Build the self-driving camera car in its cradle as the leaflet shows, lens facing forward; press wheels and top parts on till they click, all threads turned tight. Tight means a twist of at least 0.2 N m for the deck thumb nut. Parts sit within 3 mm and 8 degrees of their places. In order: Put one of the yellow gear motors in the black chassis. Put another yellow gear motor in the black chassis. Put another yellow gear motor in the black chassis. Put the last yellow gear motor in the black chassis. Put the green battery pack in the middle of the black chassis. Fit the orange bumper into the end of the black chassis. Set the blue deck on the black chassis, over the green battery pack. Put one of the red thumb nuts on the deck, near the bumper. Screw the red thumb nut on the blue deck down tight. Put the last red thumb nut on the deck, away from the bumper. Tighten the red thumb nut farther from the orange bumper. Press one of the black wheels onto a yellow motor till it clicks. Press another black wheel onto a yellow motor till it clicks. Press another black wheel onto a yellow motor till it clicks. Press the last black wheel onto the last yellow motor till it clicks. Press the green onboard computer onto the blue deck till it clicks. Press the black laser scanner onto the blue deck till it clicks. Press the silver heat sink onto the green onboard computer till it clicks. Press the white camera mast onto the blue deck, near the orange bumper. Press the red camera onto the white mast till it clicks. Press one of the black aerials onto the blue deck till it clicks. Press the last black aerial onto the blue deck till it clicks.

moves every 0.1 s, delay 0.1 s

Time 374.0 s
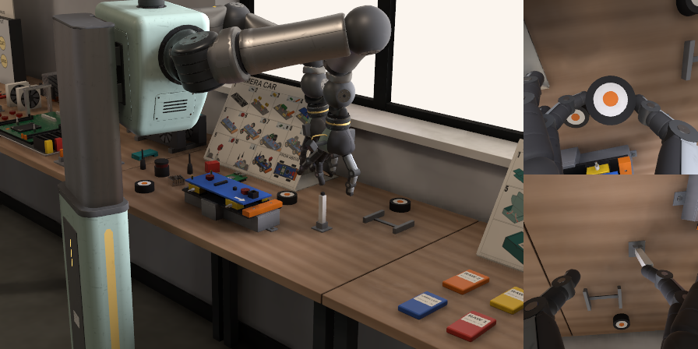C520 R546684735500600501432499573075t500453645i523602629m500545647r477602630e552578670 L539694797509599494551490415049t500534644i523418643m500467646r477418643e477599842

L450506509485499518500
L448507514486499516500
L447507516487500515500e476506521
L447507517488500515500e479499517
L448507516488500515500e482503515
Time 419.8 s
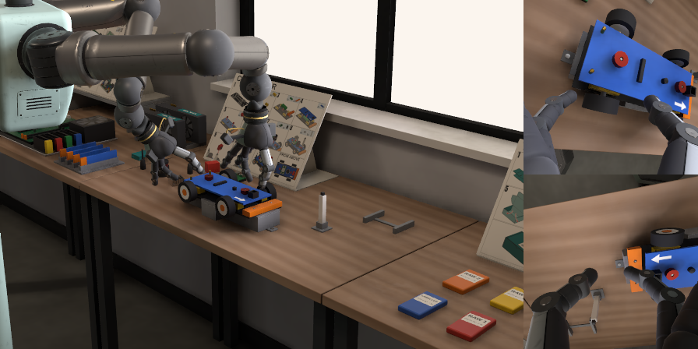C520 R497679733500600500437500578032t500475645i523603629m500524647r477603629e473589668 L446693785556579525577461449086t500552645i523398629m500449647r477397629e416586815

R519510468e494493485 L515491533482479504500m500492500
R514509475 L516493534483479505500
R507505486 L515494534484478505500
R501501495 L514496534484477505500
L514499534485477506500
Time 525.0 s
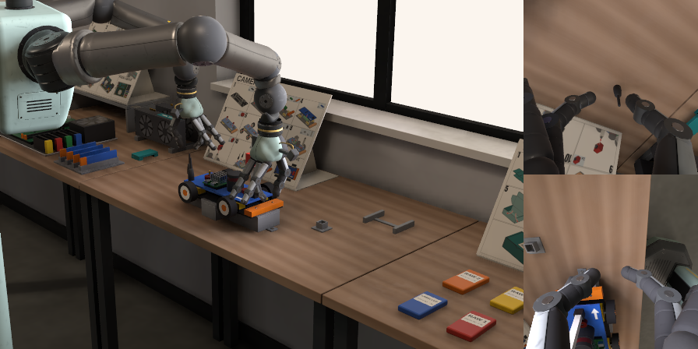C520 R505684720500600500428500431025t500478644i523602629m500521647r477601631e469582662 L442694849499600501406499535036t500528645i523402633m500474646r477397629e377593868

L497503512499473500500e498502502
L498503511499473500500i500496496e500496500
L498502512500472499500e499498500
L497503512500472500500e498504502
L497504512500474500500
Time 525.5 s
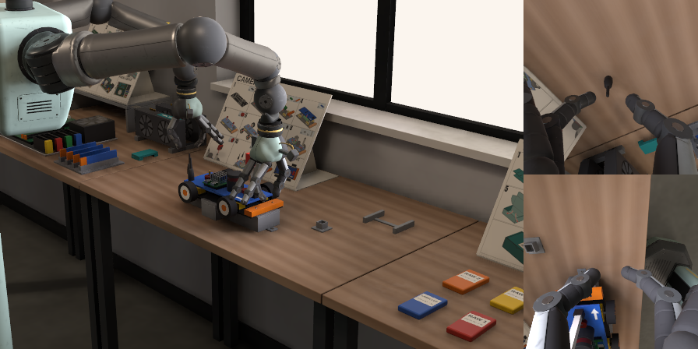C520 R505684720500600500428500431025t500478644i523602629m500521647r477601631e469582661 L441696856500600500402500482036t500528645i523401633m500474646r477397629e375594870

L497508511500476500500
L497512508500483500500i500496496
L498514504500491499500
L499509501
Li500496496
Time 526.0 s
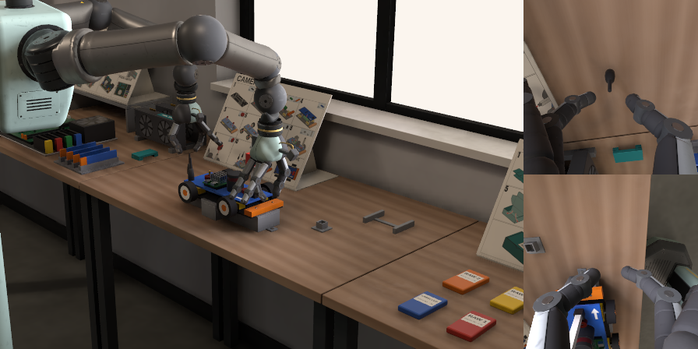C520 R505684720500600500428500431025t500478644i523602629m500521647r477601631e470582662 L440701860500600500412499452036t500528645i523402633m500474646r477397629e374599871

L499499499500500500500
hold
L500501499t500498500m500501500
L502509498t500495500m500504500
L503519497501500500500
L501525497t500495500m500504500
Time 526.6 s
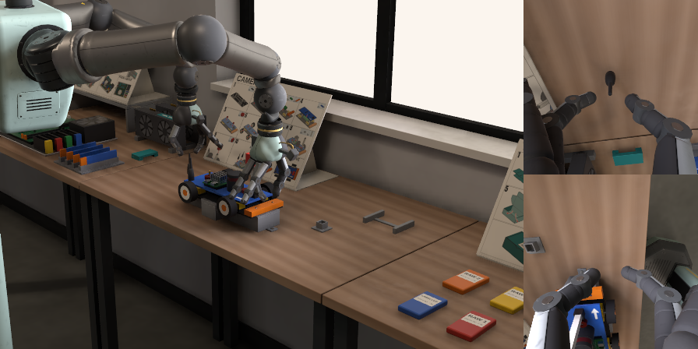C520 R505683720500600500428500431025t500478644i523602629m500521647r477601631e470582662 L441703860500600500412499452033t500526645i523402633m500475646r477397629e375600870

L500526498t500495500m500504500
L499520499t500495500m500504500
L499512500t500495500m500504500e506505496
Lt500495500m500504500
Lt500495500m500504500
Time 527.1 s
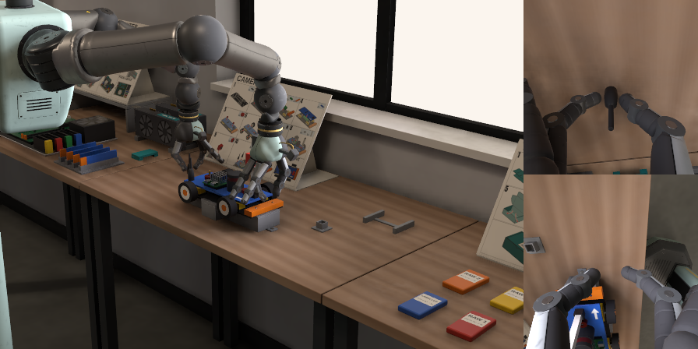C520 R505684720500600500428500431025t500478644i523602629m500521647r477601631e470582662 L441715859499600500413499452020t500519645i523402633m500481646r477397629e378606868

Lt500495500m500504500
Lt500499500m500499500
L499498500500501500500t500489495i500497497m500518492r500502502
L499487498500504500500t500477488i500499500m500535480r500505504
L500476496500509500500t500469481i500503502m500545469r500507506
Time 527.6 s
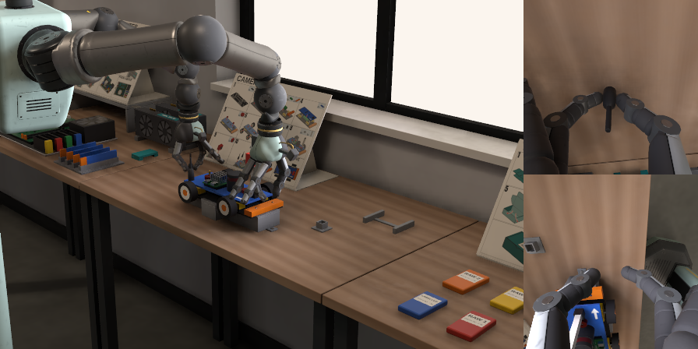C520 R505683720500600500428500431025t500478644i523602629m500521647r477601631e469582662 L441715859499600501412500452013t500515645i523402633m500484646r477397629e378606868

L501476494500517500500i500505504m500543470r500506505
L502482492500525500500i500506505m500543470r500506505
L502489490500528500500i500507505r500506505
L502494490500529501500i500505503r500506504e510490493
L503495490500529501500
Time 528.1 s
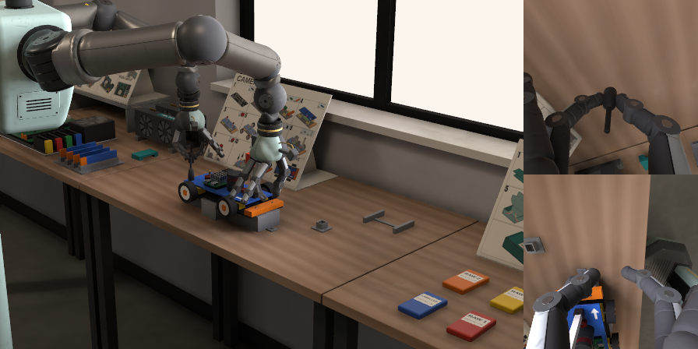C520 R505683720500600500427500431025t500478644i523602629m500521647r477601631e469582662 L443705856500600501401500486010t500513644i523409638m500486645r477407637e378599868

L503495490500528500500i500504502r500504502
L502496490500528500500i500505503r500505503
L502496491500529500500i500506503r500505503
L502495491500529500500r500505503
L502495490501528500500i500504502e509490493
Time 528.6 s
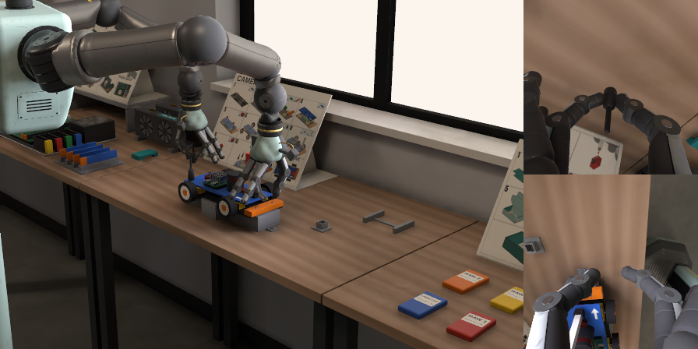C520 R505683720500600500428500431025t500478644i523602629m500521647r477601631e469582662 L445703850500600501408499540010t500513644i523416642m500486645r477414642e382595865

L503495490501528500500i500504502e510490492
L503495490500529500500e509490492
L502496490500529501500
L502495491500528500500
L502496491500528500500
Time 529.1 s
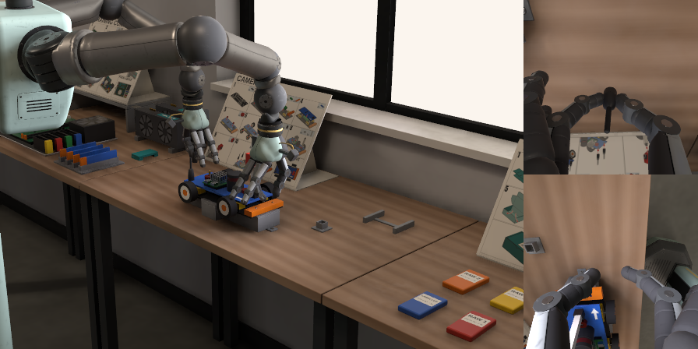C520 R505684720500600500428500431025t500478644i523602629m500521647r477601631e469582662 L446701845500600502443498582010t500513644i523421645m500486645r477417643e386589862

L502496491501528500500
L502496490501528500500
L502496490500529501500
L502495490500529501500e507500494
L502495491500528500500
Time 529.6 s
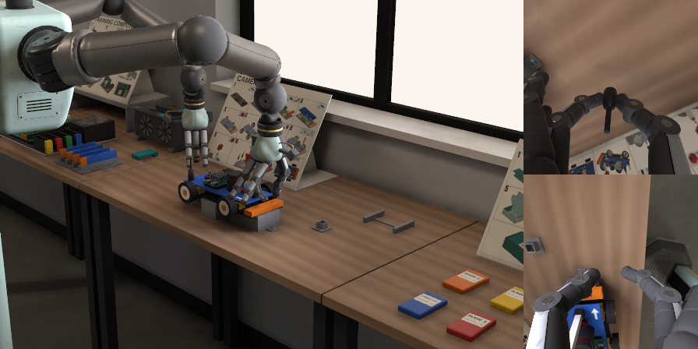C520 R505684720500600500428500431025t500478644i523602629m500521647r477601631e469582662 L448699840500600502494498600010t500513644i523421645m500486645r477417643e389585859

L502496491500529500500
L503496491501529500500
L502496490501529501500e506500494
L502495490501528501500e505501495
L502495490500528501500
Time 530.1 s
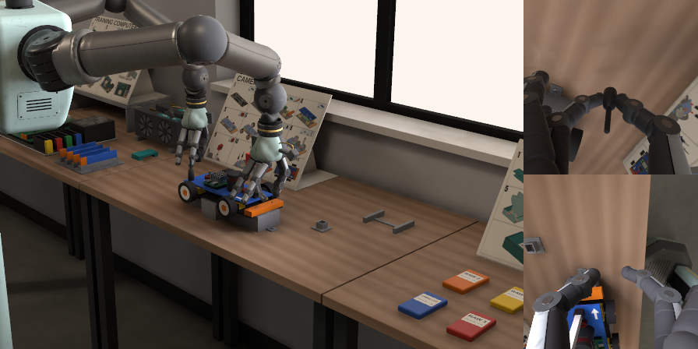C520 R505684720500600500428500431025t500478644i523602629m500521647r477601631e469582662 L450697835500600502547498588010t500513644i523421645m500486645r477417643e391584856

L502496491500528500500
L502496491500529500500e505500495
L502495490501529501500e506501494
L502496491501528501500
L502496491500529500500
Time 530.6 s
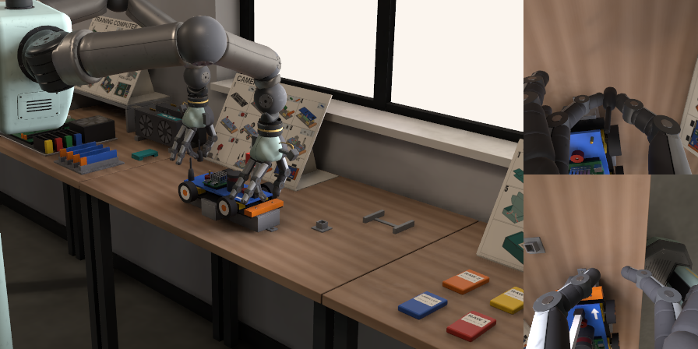C520 R505683720500600500428500431025t500478644i523602629m500521647r477601631e469582662 L452695829500600503586498551010t500513644i523421645m500486645r477417643e394582853

L502496490500529500500e506498493
L502495491501528501500e506502494
L502495491501528501500
L502496491501529501500
L502496491500529501500
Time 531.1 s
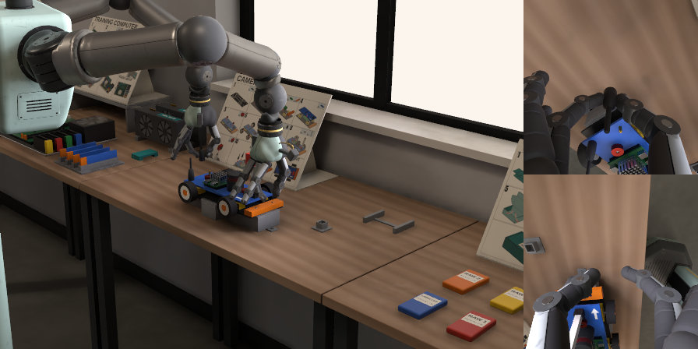C520 R505684720500600500428500431025t500478644i523602629m500521647r477601631e469582662 L454693824500600503600500499010t500513644i523421645m500486645r477417644e397580850

L502495490500529501500e505497493
L502495490500528500500e504500495
L501496491501528500500e505499493
L502496491501528501500
L502496491501529501500
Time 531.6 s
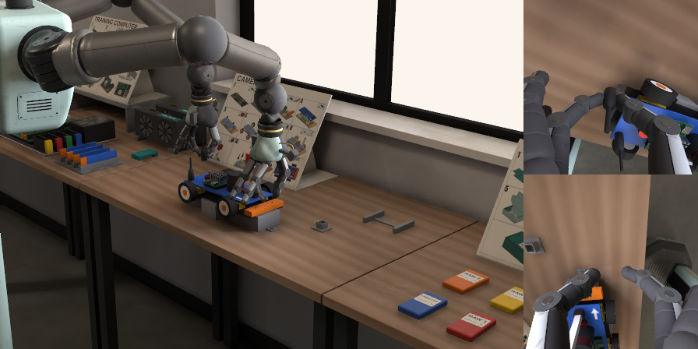C520 R505684720500600500427500431025t500478644i523602629m500521647r477601631e469582662 L456691819501600504585501447010t500513644i523421645m500486645r477417644e399578846

L502495490500529501500e506498491
L501495491500529501500e505502494
L501496491501529501500
L502496491501528501500
L503495490500529501500
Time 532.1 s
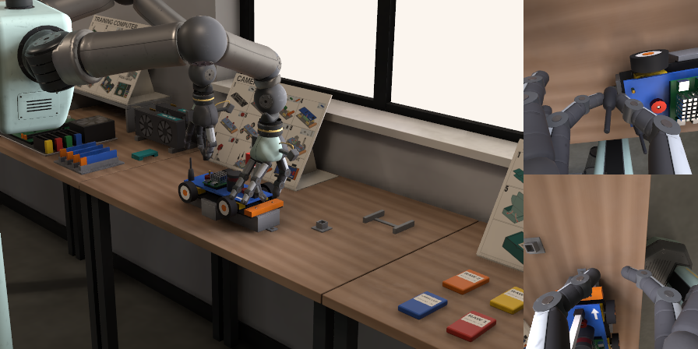C520 R505684720500600500428500431025t500478644i523602629m500521647r477601631e469582662 L457689814501600504544503410010t500513644i523421645m500486645r477417644e402576841

L502495491500529501500e504501494
L502496491501528501500e504503495
L501497491501528501500e505498490
L502497491501528501500
L502500492501526501500
